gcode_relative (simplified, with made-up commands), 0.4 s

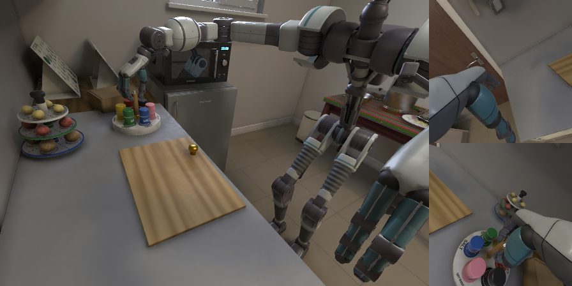R 728 -584 965, -1 -1 -100, 99 13 -1, 25, tips 21 35 153, 30 80 154, 6 80 155. L 721 318 1079, 0 0 -100, -100 0 0, 119, tips 22 14 152, 30 -130 154, 6 -130 154. Base. Camera 1030 312 1311, -56 -63 -53, -78 61 10

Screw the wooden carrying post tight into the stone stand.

T1 G91 G1 X-0.5 Y-1.2 Z0.5 A-0.1 B-0.3 C28.6 S24.7
